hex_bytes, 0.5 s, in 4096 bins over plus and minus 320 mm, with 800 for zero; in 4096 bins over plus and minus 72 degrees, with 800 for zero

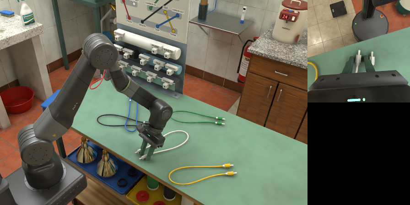R -21 963 885, -30 92 -27, -67 0 74, 32. Base. Camera 979, 1 60 80, 100 -2 0

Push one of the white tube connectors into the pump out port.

800800800800800800FFF800800800
